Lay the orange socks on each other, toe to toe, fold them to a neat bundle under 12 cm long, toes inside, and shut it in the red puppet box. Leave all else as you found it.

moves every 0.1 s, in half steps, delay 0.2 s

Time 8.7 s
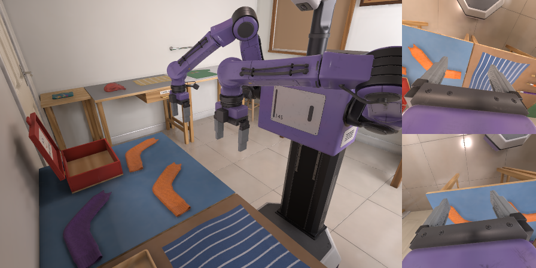C525 R474597498500600500560500420094e541497474 L522583407500600500560500420094e592522361

hold
B500500497
B500500491
B500500481
B500500471
R500500502 B500500461
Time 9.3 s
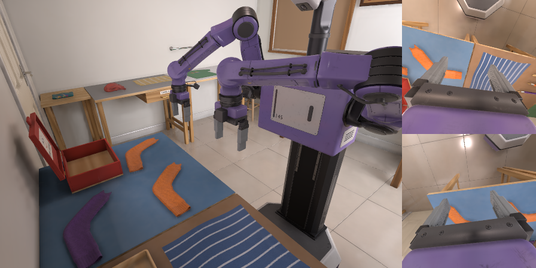C525 R475597500500600500559500419094e541497474 L521583408500600500559500419094e591522361

R501500504 L500500502 B500500452
L500500502 B500500444
B500500437
B500500431
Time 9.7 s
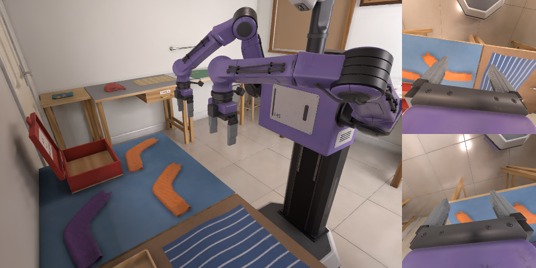C525 R480597516500600500549500413094e543497481 L515583419500600500549500413094e580522364

L500500502 B500500425
R500500502 B500500420
B500500417
B500500415
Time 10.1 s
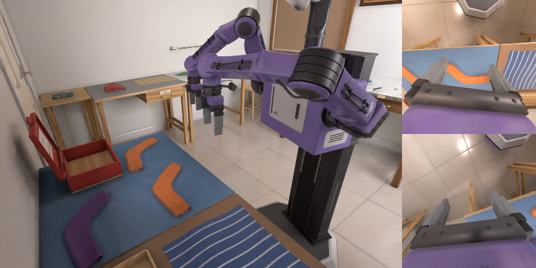C525 R493597541500600500530500405094e548497495 L509583440500600500531500405094e562522372

B500500414
B500500413
B500500414
B500500417
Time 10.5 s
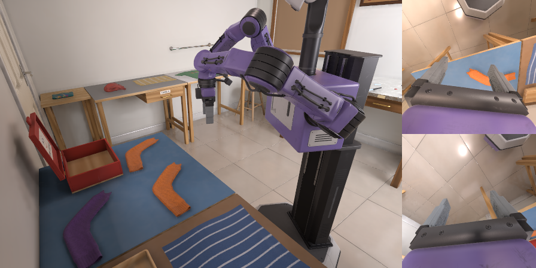C525 R515597568500600500507500400094e557497509 L506583466500600500507500400094e541522387

B500500420
B500500425
B500500430
B500500437
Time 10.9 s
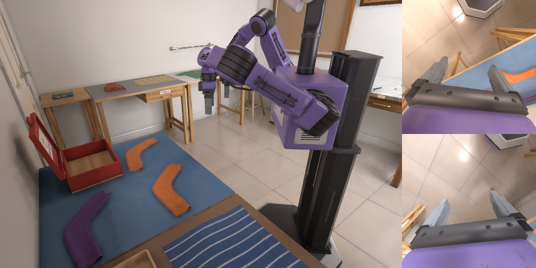C525 R542597588500600500483500401094e569497521 L509583490500600500484500401094e525522406

B500500444
R499500499 B500500453
B500500462
B500500471
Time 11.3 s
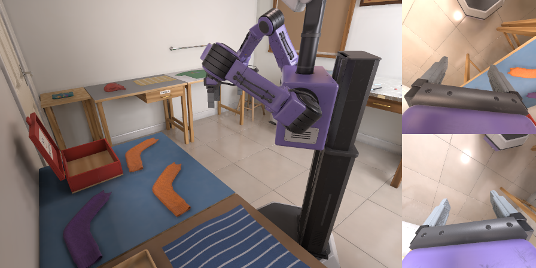C525 R565597598500600500466500406094e580497528 L515583508500600500467500406094e516522423

R497498497 B500500480
L499500499 B500500490
L498500496 B504500497
R498500499 B514500501
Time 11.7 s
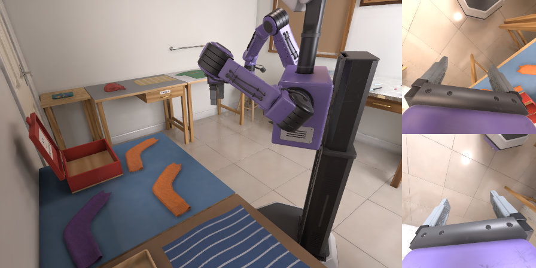C525 R575597601500600500459500409094e586497531 L519583515500600500459500409094e512522432

B528500501
B541500501
B551500500
L495502503 B559500500
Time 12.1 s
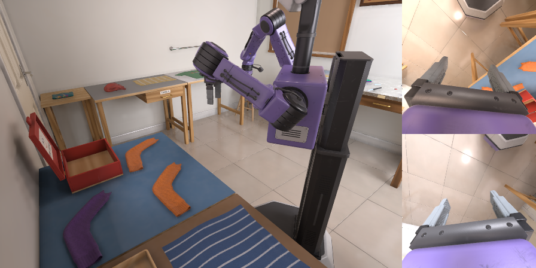C525 R569596603500600500459500409094e582497533 L513582517499600500459500409094e507522434

B565500500
B567500500
B566500500
B563500500
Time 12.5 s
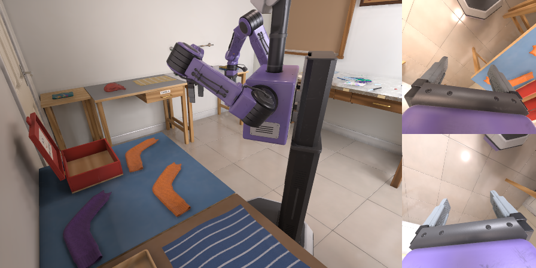C525 R546597614500600500459500409094e560497542 L490583528500600500459500409094e486522443

B556500500
B547500500
L504498498 B535500500
B522500500
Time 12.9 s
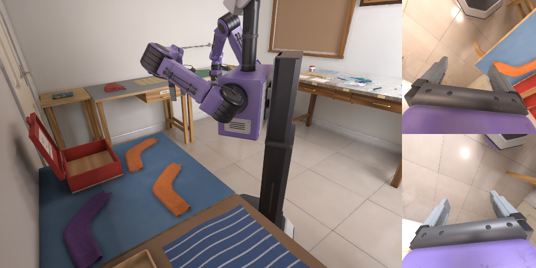C525 R523597624501600500459500409094e537497553 L467583538500600500459500409094e462522454

hold
B501500506
B499500516
B500500528
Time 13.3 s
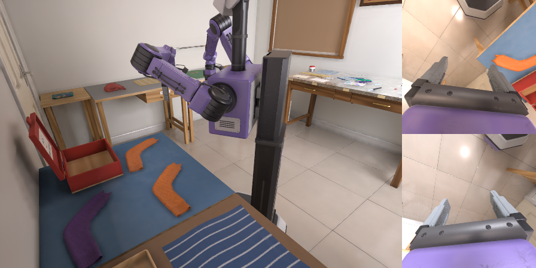C525 R516597627501600500459500409094e527497557 L459583541500600500459500409094e453522458

R493500499 B500500538
L496502499 B500500548
L500500497 B500500557
L502498496 B500500565
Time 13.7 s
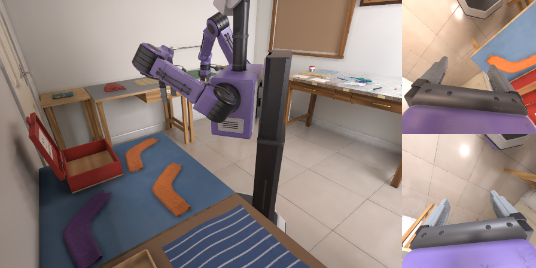C525 R505597623500600500467500406094e523497555 L456583533500600500467500406094e456522451

B500500572
R499500498 B500500578
R499500498 B500500582
B500500584
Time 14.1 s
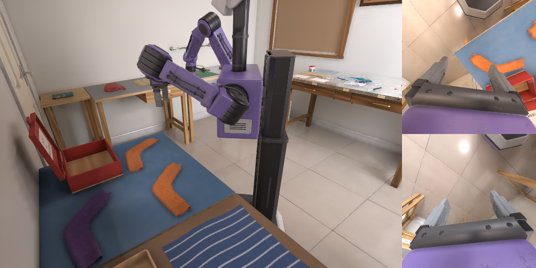C525 R480597612500600500485500401094e512497548 L450583514500600500486500401094e464522434

B500500585
B500500584
B500500582
B500500579
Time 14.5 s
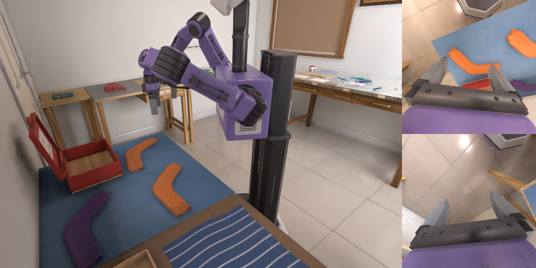C525 R453597591500600500509500400094e499497537 L447583488500600500510500400094e480522415

B500500575
B500500568
B500500560
B500500552
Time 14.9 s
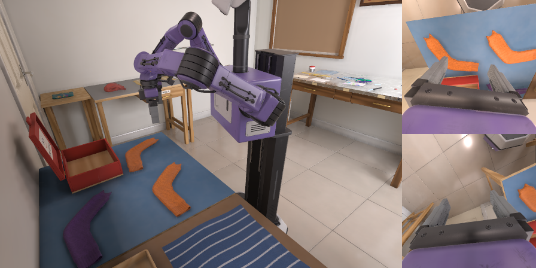C525 R434597566500600500531500405094e490497524 L450583465500600500531500405094e499522400

B500500542
B500500532
R500500502 L500500502 B500500521
B500500510
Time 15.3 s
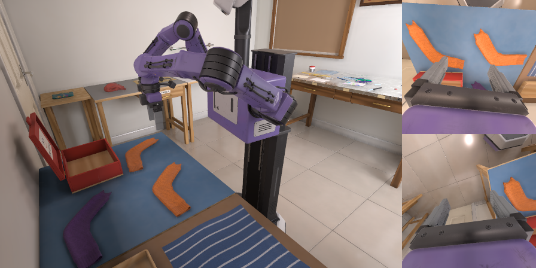C525 R424597549500600500544500410094e486497513 L455583451500600500544500410094e513522393

R502500504
hold
L500500502
hold
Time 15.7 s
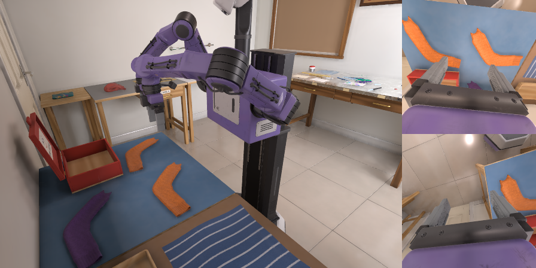C525 R423597545500600500546500411094e485497511 L456583448500600500547500412094e517522391

hold
R505506488500510500495 L490510498500502500495
R509514474500522500484 L480524497500502500482
R516526453498542500500 L462546492502504500500
R523536435498558500489e516512463 L446562490502506500487
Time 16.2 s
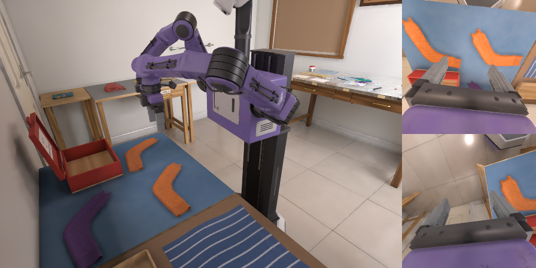C525 R423597545500600500545500411090e485497511 L455583449500600500547500412089e517522392

R527542423498568500500e521504477 L436574489502508502500
R530544419498572500488e522496493 L432578489502508502487
R530544419496572500500e520490507 L432578489502508502500
R530544417496574500489e514490511 L432578489502508502487
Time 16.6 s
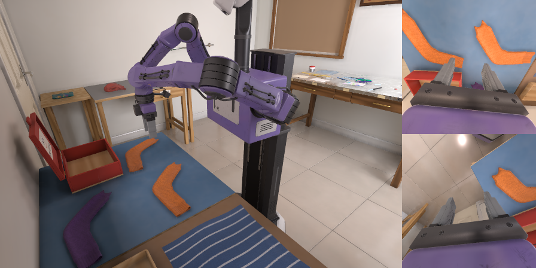C525 R426603535500600500516500401067e488499505 L447593447500600501544501410063e511528394

R528544417496572500500e507492512 L434578489502508502500
R527542421496570500495e504494510 L436576489502506502495
R523534435496558502500e500496510 L446562490502506502500
R518524453496542500500e498496510 L460546494
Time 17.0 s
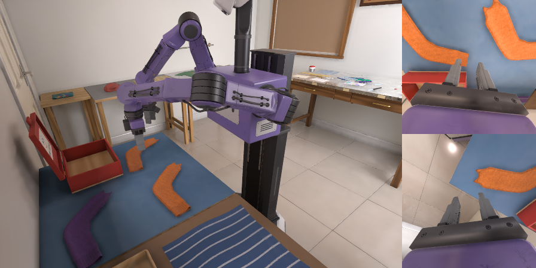C525 R432611521499600499472499404044e491498506 L435607445500600502539502408037e504537398

R509512474498524500500e496498508 L478524497
hold
hold
R500500500
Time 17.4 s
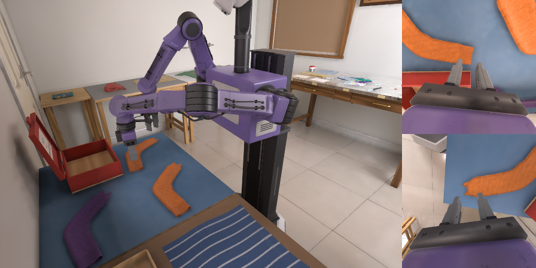C525 R435616512499600498445497416039e490497507 L428616444500600503537503407032e500545403

hold
R500506500 L500504500
R502528500e471502515 L500528500
R502556500e445510520 L500556500
R502578500 L500580500500502500500
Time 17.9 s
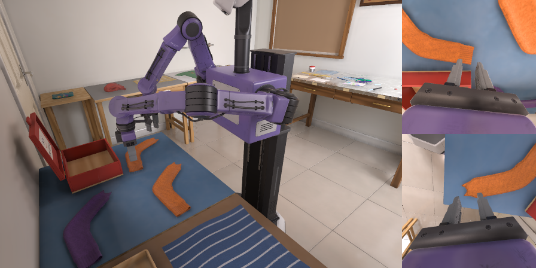C525 R435616511498600497444497417039e490497507 L427616444499600503537503407032e500545403

R500582500 L500584500
R500562500 L500564500
R500534498500500502497 L500536500
R500512496498500502497 L500512504
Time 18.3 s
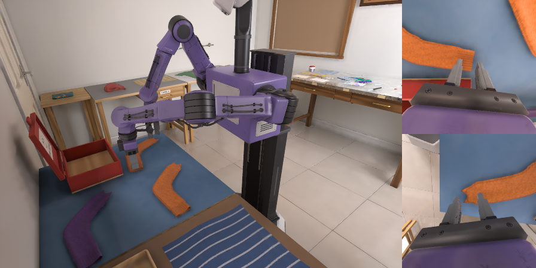C525 R435628511499600497445497417039e479500510 L427628444499600503536503407032e499551403

R498504492498500502490 L500508506502500502488
R492504490498500500490 L498506510
R491504488500500500490 L496506508502500500490
R491504488500500500490 L496506510
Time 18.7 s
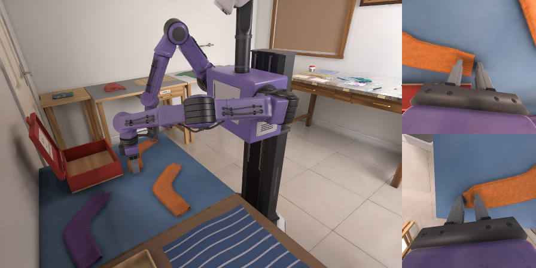C525 R435632511498600497445496417026e475502511 L427631445498600503536504407020e498553403

R492504490500500500495 L496506510500500498497
R494504492500500500492 L498506508500500498495
R496504496500500498495
L500508502500500500500
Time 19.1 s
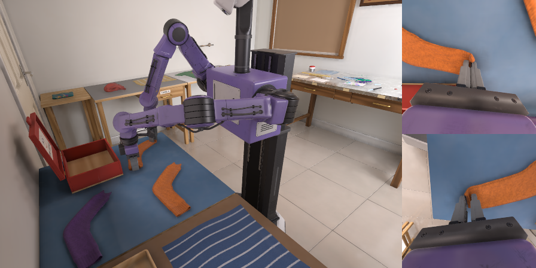C525 R434631509497600496445495417010e475503510 L427631446498600504536505407006e498554404

hold
hold
hold
hold
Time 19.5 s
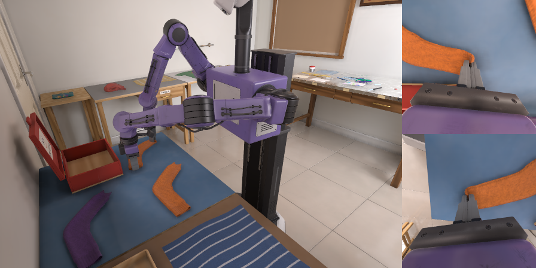C525 R433631508498600496444495417003e475503509 L426631446498600504536505407004e498554404

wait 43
R500502500 L500504502
R500488500 L500490500
R500470500 L500472500
R500446498 L502446496
R504428492 L506428492
R509420484500498500500 L513418485500498500500
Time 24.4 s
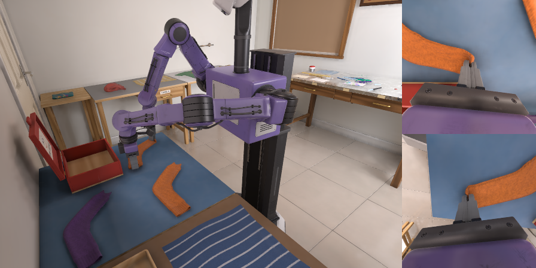C525 R433629508498600496444496417003e477502509 L426629446498600504536505407004e498553404

R511420476500496500500e574472507 L517420477500496500500
R511432470e564476511 L519432471
R511444472500496500500e549480514 L519446471500496498500
R509466480e528488511 L513468481
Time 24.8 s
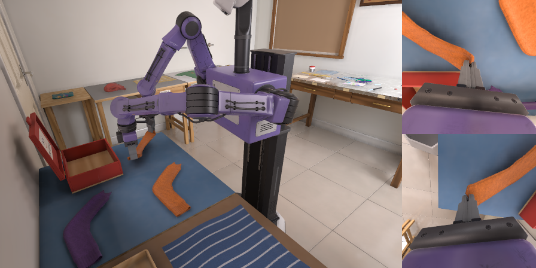C525 R435615505498600496446495416003e489497509 L428615444498600504537505407004e500545401

Re512494507 L506484490
hold
hold
hold
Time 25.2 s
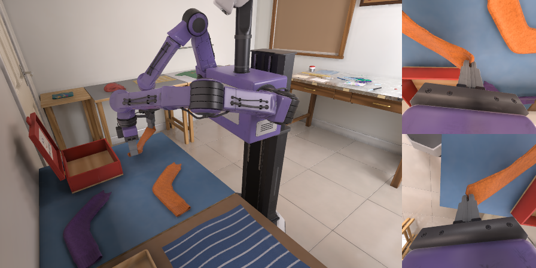C525 R436609502498600496447495415003e496494511 L431609440498600504539505408004e503540397

hold
hold
hold
hold
R502500496 L502500496
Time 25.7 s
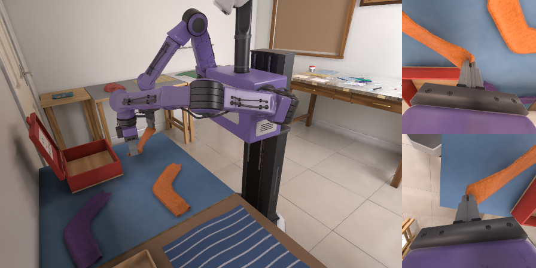C525 R436609502498600496447495415003e496494511 L431609440499600504539505408004e503540397

R511502474500496500500e500498508 L517502477500496500500
R520502449500494500500e499496514 L532502451500494502500
R532502419500490500500e497496516 L551504422500490500500
R540502400500488500500e496498510 L564504405500488500500
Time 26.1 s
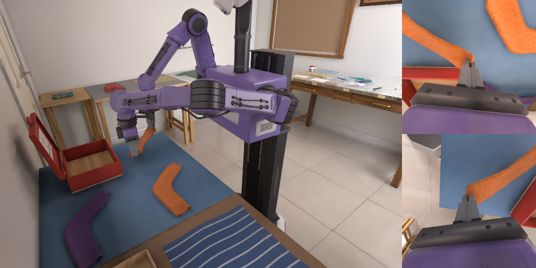C525 R437610500498600496448495415003e496494511 L432609438499600504540504408004e504540396

R547504390500486500500e488500505 L573504393500486500500
R547504388500484500500e486504495 L575504391500486500500
R547504388500484500500e482508489 L575504391500486498500
R547504386500484500500e477512485 L575506391500486498500
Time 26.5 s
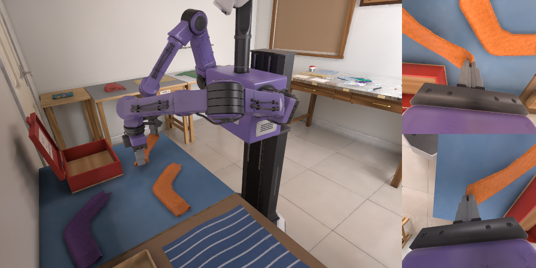C525 R444610483498600496454496411003e495494513 L443610422497600504546505411004e514538382

R547504386498486500500e469516483 L573506391500486498500
R547504388498486500500e463518478 L573506391498486498500
R547508392498486500500e459524474 L575504391498484498500
R546514400498488500500e459528470 L575508397498486498500
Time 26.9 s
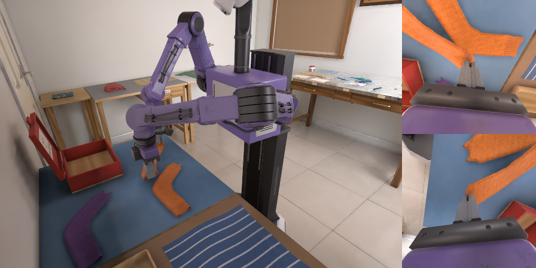C525 R452611463498600497463496407003e491496510 L456611403497600504553505415004e530537369

R543528430498490500500e469528469 L567522421500488498500
R540542462e479524471 L558540450
R536552490e483520475 L545552478
R532554501e487518475 L538556496
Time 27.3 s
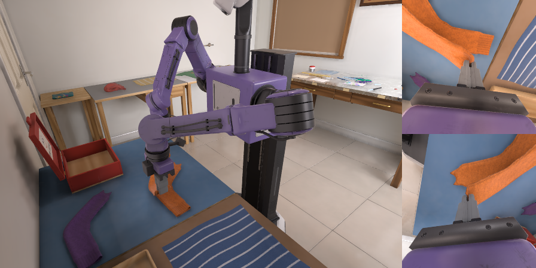C525 R460614447498600496469496405003e485500505 L468613386497600504560505420004e547539361

R530552505e487518477 L534556503
R530550505e489520478 L534554505
R528546505 L530550505
R522538505 L524540505
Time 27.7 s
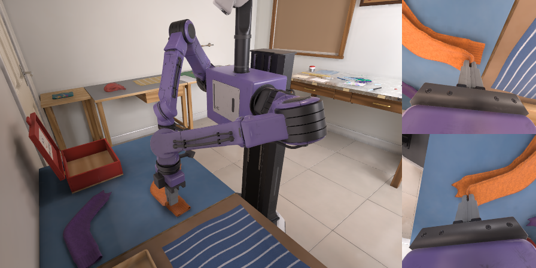C525 R465623447498600496470495405003e483503501 L475623385497600504560505420004e552543358

R514522503 L514524503
R506510502
hold
L500500500
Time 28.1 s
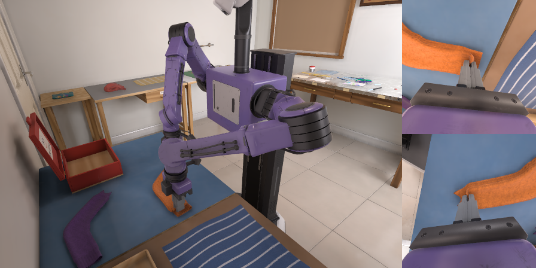C525 R469629447498600496470495405003e482506497 L479630386497600504560505420004e554546357

hold
R500500500500500500513 L500500500500500500512
R500498500 L500498500
R500496500500500500509 L500494500500500500507
R500488502 L504480494
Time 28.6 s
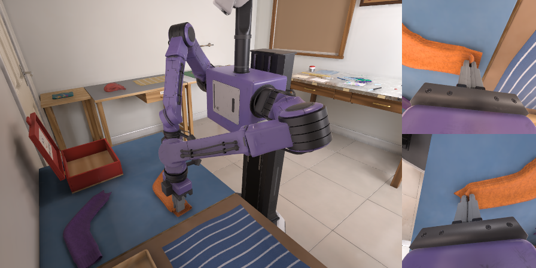C525 R469630447498600495470495405016e482506497 L479630386497600504560505420015e554546357

R502478504500500500516 L513462483500500500507
R502466506498500500500 L526446461498500500500
R504460506498500500510 L537438440498498500505
R504462508498500500500 L544440420496500498500
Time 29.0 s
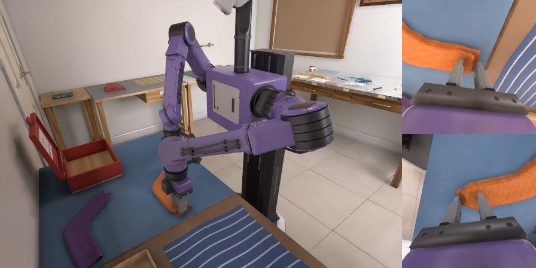C525 R469628448499600496470495405041e483505498 L479627385497600504560505420029e556545357

R502468506498500502500 L548444408496500496505
R500480504 L550448400
L550450402496500496503
L546454412
